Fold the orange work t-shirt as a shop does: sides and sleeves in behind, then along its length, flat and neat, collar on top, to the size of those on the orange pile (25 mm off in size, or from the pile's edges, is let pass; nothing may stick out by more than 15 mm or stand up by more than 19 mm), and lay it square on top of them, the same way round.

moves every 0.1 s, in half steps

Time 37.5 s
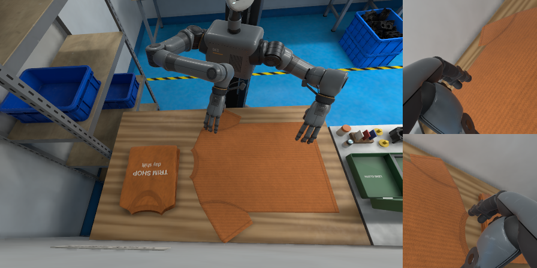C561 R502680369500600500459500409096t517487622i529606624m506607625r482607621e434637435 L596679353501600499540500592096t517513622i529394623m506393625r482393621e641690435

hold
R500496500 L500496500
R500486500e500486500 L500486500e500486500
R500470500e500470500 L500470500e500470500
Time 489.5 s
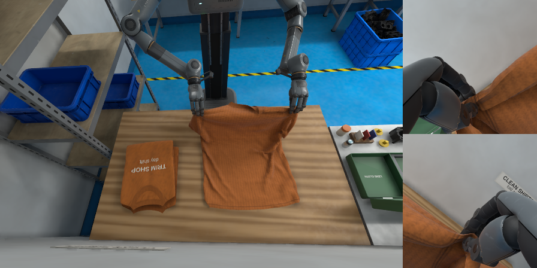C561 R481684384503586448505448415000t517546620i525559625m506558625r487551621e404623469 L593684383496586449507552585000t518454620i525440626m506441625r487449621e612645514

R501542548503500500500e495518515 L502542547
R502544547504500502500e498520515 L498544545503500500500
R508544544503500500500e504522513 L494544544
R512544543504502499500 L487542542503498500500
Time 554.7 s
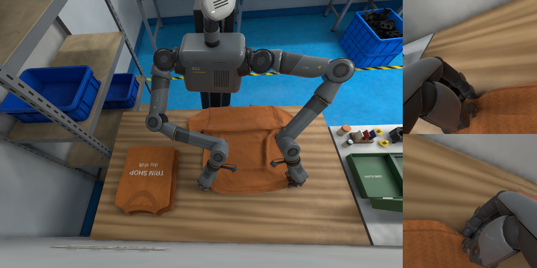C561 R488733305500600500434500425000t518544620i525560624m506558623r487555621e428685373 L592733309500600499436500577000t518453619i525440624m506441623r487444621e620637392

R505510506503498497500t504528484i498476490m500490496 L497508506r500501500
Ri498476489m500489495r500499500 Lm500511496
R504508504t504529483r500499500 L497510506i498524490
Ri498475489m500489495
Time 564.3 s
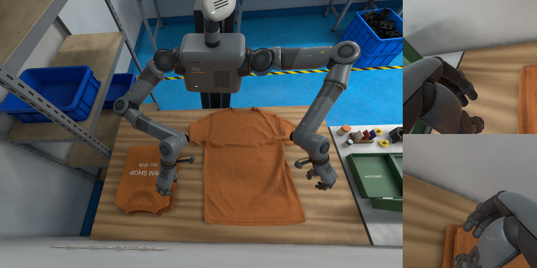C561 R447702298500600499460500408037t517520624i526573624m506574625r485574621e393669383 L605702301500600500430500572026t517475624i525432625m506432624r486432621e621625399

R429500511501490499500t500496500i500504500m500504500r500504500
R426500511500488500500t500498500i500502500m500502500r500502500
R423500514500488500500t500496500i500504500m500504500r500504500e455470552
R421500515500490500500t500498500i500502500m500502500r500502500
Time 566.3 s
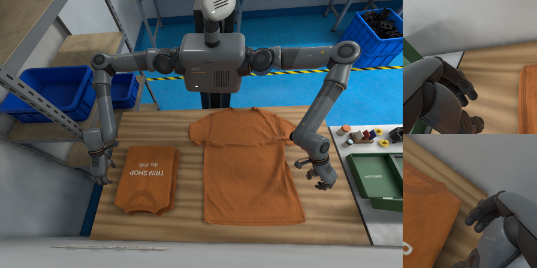C561 R367710315500600499488499401060t517509624i527584624m506585625r484585621e370640427 L605702301500600500430500572026t517475624i525432625m506432624r486432621e621625399

R477504507500498500500
R493502504
hold
hold
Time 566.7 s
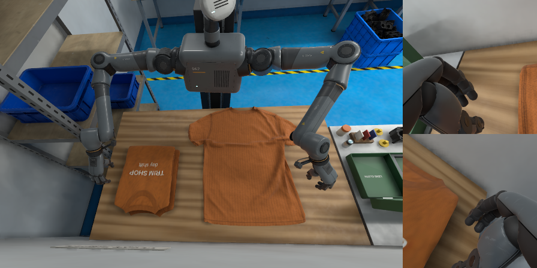C561 R365711316500600499489499401060t517509624i527585624m506585625r484585621e370639428 L605702301500600500430500572026t517475624i525432625m506432624r486432621e621625399

R500508494
R499516490501500501500
R498522486
R498526486
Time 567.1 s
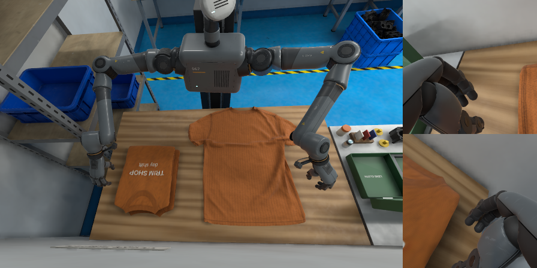C561 R364714314500600500489500401060t517509624i527585624m506585625r484585621e370643426 L605702301500600500430500572026t517475624i525432625m506432624r486432621e621625399

R499528487
R500530489500502500500
R499532490
R500532492500500500500
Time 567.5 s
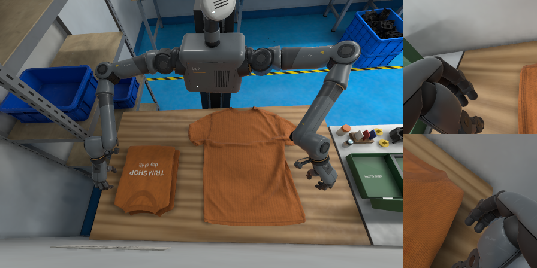C561 R364720312500600501488501401060t517509624i527585624m506585625r484585621e371650423 L605702301500600500430500572026t517475624i525432625m506432624r486432621e621625399

R502530493
R502530496
R501526499
R503522500
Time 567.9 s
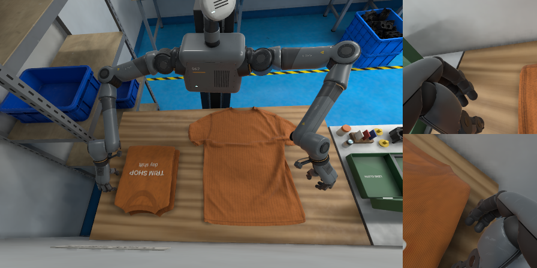C561 R364727310500600501488501401060t517509624i527585624m506585625r484585621e371654421 L605702301500600500430500572026t517475624i525432625m506432624r486432621e621625399

R504512499
R507504499
R508498500
R508498500
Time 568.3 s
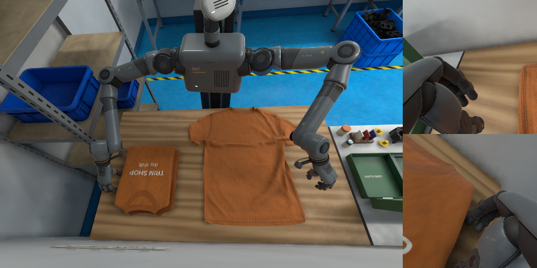C561 R366728310500600501488500401060t517509624i527585624m506585625r484585621e372655421 L605702301500600500430500572026t517475624i525432625m506432624r486432621e621625399

R508498500500498500500
R508500500
R508500500
R508500500
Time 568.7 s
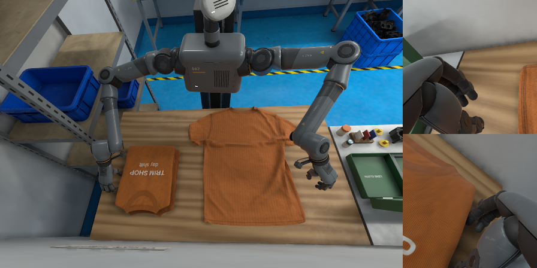C561 R368728310500600501489500401060t517509624i527585624m506585625r484585621e372655421 L605702301500600500430500572026t517475624i525432625m506432624r486432621e621625399

R508500500
R508500500
R508500500i500500501
R508500500
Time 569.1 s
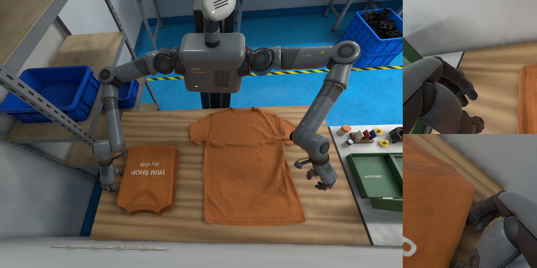C561 R369728310500600501489500401060t517509624i527586625m506585625r484585621e372656421 L605702301500600500430500572026t517475624i525432625m506432624r486432621e621625399

R508500500500498500500
R508500500i500499500
R508500500
R508500500i500498500
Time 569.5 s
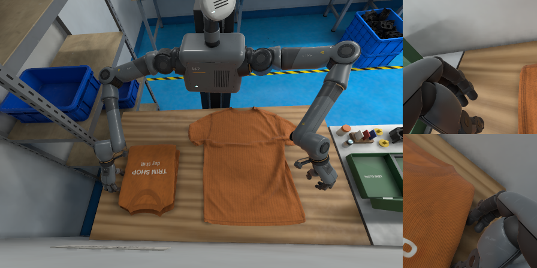C561 R371728310500600500490500401060t517509624i527585625m506585625r484585621e372656421 L605702301500600500430500572026t517475624i525432625m506432624r486432621e621625399

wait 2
Ri500499499
hold
R500498500
R493484501 L497500497500502500500
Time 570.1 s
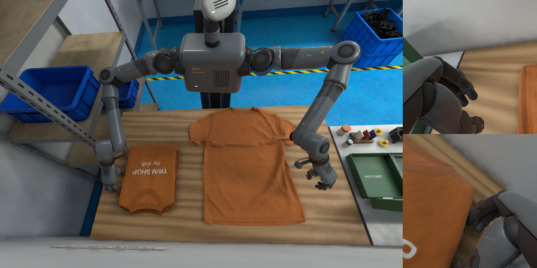C561 R371728310500600501490501401059t517509624i527584624m506585625r484585621e372656421 L605702301500600500430500572026t517475624i525432625m506432624r486432621e621625399

R487466501499502499500 L495502491500504500500t500501500i500499500m500499500r500499500
R493452498 L493504490499506501500
R502444496i500501501 L492504488499508501500t500501500i500499500m500499500r500499500
R512434492 L491504487500508500500i500499500
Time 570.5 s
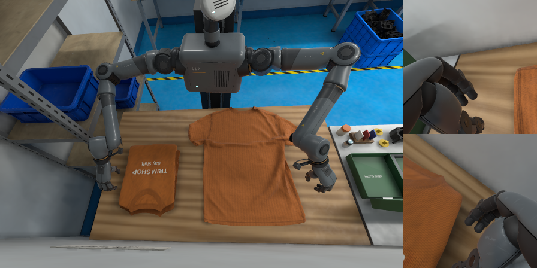C561 R371717310500600500489500401060t517509624i527585625m506585625r484585621e371651422 L603703298500600500434500575028t517475624i526431625m506431624r485431621e621626397

R519434488500498500500 L489504485500508500500t500501500i500499500m500499500r500499500
R525448486 L489504485500508500500i500499500r500499500
R530464483500498500500 L489506485500510500500t500502500i500498500m500498500r500498500
R539480483500496500500 L488506484500510500500
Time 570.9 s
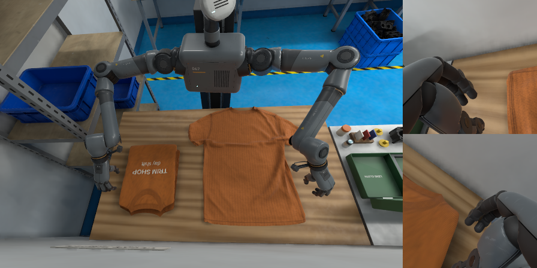C561 R377707306500600500491500400060t517509624i527585625m506585625r484585621e371647421 L601704295500600500440500580031t517477624i526429625m506429625r485429621e620628395

R545490481m500501500r500501500e504508480 L488506481500510500500t500502500i500498500m500498500r500498500
R553496481501498501500e505514476 L488506481500510500500t500502500
R563494477500498500500t500499500i500501500e507520472 L488506481500512500500t500502500i500498500m500498500r500498500
R573496476500496500500e508522468 L487506480500512500500
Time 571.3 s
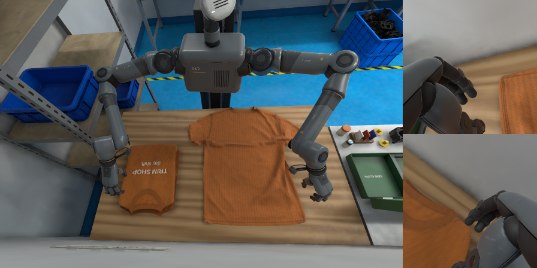C561 R389706302500600500492500400061t517508624i527585625m506586625r484585621e372650416 L598705290500600500446500584035t517479624i526427625m506427625r485427621e620630392

R582496474m500501500r500501500 L487504480499512501500t500502500i500498500m500498500r500498500e494502484
R589496473500498500500 L487506480499512501500
R595496473500496500500t500499500i500501500m500501500r500501500 L487506480500512500500t500502500i500498500m500498500r500498500
R599498472r500501500 L485508481500512500500t500502500
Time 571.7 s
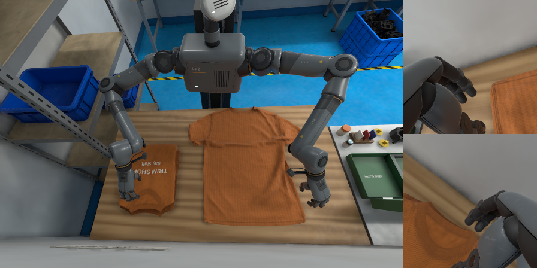C561 R409705296500600501495501400062t516508624i527586625m506586625r484586621e376657406 L595707286500600500454500589039t516480624i526425625m506425625r485425621e618631388

R603496471499496499500t500498500m500501500r500501500 L485506478500512500500t500502500i500498500m500498500r500498500
R606498471 L485508478500512500500t500502500
R606498471499496501500i500501500m500501500r500501500 L485506478500512500500t500502500i500498500m500498500r500498500
R602498472 L485506478500514500500t500502500
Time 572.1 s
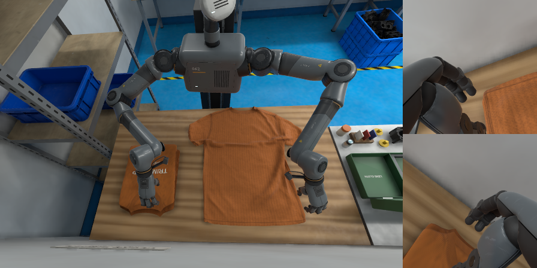C561 R433704289500600500497500400064t516506624i527587625m506587625r484587621e384664393 L592708281500600501463499593043t516483624i526423625m506423625r485423621e617633384

R599500472500498500500m500501500r500501500 L485506478497514500500t500502500i500498500m500498500r500498500
R596500474500496500500e551510443 L485506478499512501500t500502500
R592500476t500499500i500501500m500501500r500501500e550506448 L485506478500512500500t500502500i500498500m500498500r500498500
R589502476499496499500e553506451 L485506478500512500500
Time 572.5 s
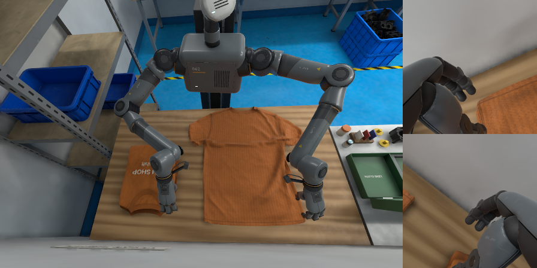C561 R451705284500600500499500400065t516506624i527587625m506588624r484588621e395667380 L589709276500600500471500596046t516484624i526422625m506421625r485422621e615635381

R586504475m500501500r500501500 L485506481500512500500t500502500i500498500m500498500r500498500
R585506477500496500500 L485506481500512500500
R585508477t501499499i500501499 L487506480500512500500t501503500i500498500m500498500r500498500
R582510477497496500500 L487506480499512501500
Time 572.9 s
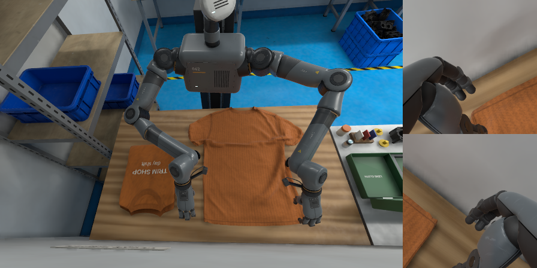C561 R472706278500600501502501400067t517505624i527588625m506589624r484589621e409668371 L586711271500600501482499598051t517487624i527419625m506419625r484419621e613637377

R579512479t500499500i500501500 L488506481499510501500t500502500i500498500m500498500r500498500
R574512481500498500500 L487506482500510500500
R574512481500496500500m500501500r500501500 L487504482499510499500t500502500i500498500m500498500r500498500
R572512480e559490479 L488504484499510499500m500499500
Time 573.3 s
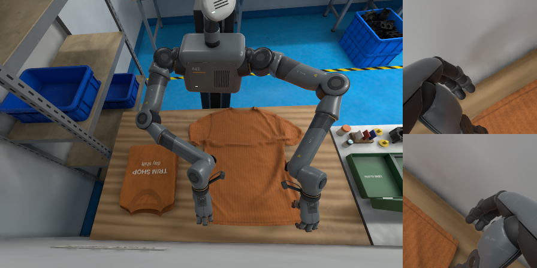C561 R489709273500600501505501400069t517504624i527589625m506589624r484589621e423669364 L583713267500600500489500599055t517489624i527417625m506417625r484417621e611639374

R566512483499498499500 L491504484500510500500t500502500i500498500m500499500r500498500
R562512484499498499500 L491504484500510500500i500499500m500499500
R560514486t500499500i500501500 L489504485500508500500i500499500
R556512487499498501500 L489504488500508500500t500501500m500499500
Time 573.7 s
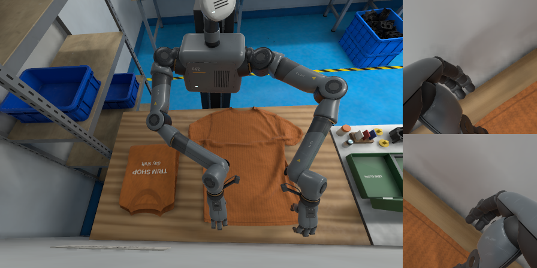C561 R503712270500600501506500400069t517504624i527590625m506590624r484590621e437667361 L581714264500600500496500600057t517490624i527416625m506416625r484416621e608640371

R550512487499496501500 L492504488500506500500t500501500i500499500m500499500r500499500
R546510488 L492504488500506500500m500499500
R537508490 L492502491500506500500
R523504495 L496500496
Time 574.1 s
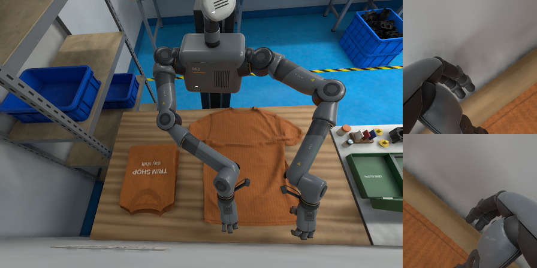C561 R512714267500600500508500400070t517504624i527590625m506590624r484590621e449665360 L579714262500600500501500600059t517491624i527416625m506415625r484415621e607641368

R507500499
hold
hold
L500500500
R500500500
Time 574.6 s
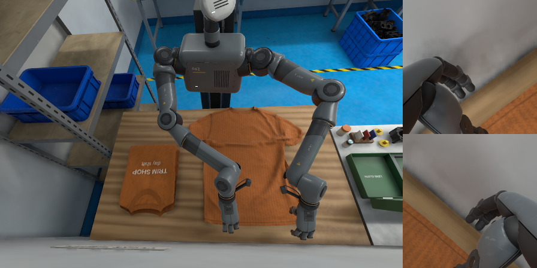C561 R512714267500600500507500400070t517504624i527590625m506590624r484590621e450665360 L579714262500600500501500600059t517491624i527416625m506415625r484415621e607642368

B497500500
B489500500
B478500500
B466500501
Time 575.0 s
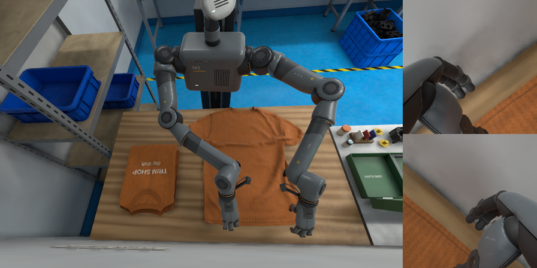C561 R513715271500600500507500400070t517504624i527590625m506590624r484590621e450665365 L580715265500600501501499600059t517491624i527416625m506415625r484415621e607642373

B456500501
B447500501
B441500501
B437500501
